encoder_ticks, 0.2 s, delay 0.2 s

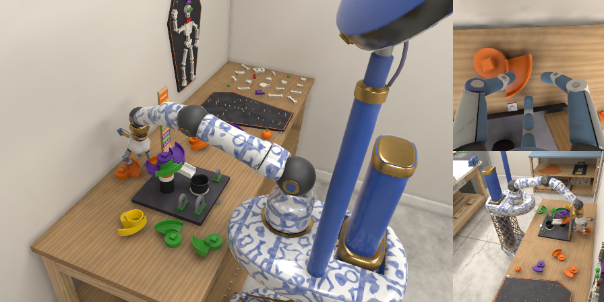R joints 0 71 -29 54 28 47 99, 719 -171 49, 21 -14 -97, -55 -83 0, 50, tips 0 -33 146, 28 16 146, -28 17 146. Torso joints 575. Base. Camera -30 819 999, 28 -75 -59, -93 -38 5
2050,2851,1720,2663,2371,2582,3170,50,0,-33,146,28,16,146,-28,17,146,575,0,0,2048

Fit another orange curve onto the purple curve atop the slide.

2052,2864,1726,2664,2376,2563,3168,38,0,-29,146,22,12,146,-24,14,146,575,0,0,2048
